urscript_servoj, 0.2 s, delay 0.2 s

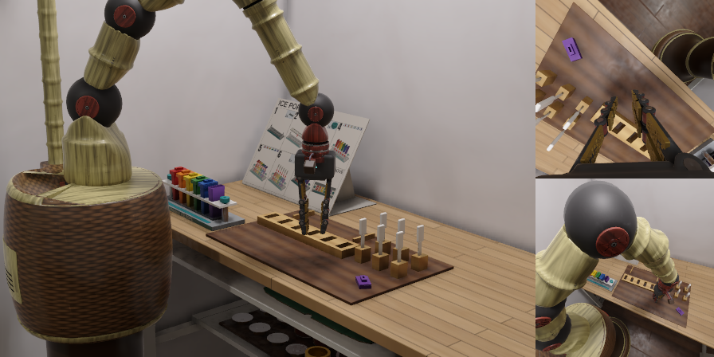R joints 29 25 21 106 2 29 -86, 489 -245 107, 1 1 -100, -82 57 0, 29. Torso joints 266. Base. Camera -406 -1923 767, 40 87 -28, 91 -42 0
servoj([0.5007, 0.4285, 0.3584, 1.8514, 0.0298, 0.5005, -1.4928])
rq_move(199)
set_torso([0.266])
set_base([0.000, 0.000, 0.0000])

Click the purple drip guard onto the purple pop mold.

servoj([0.6290, 0.5822, 0.3162, 1.6476, 0.0126, 0.5867, -1.7922])
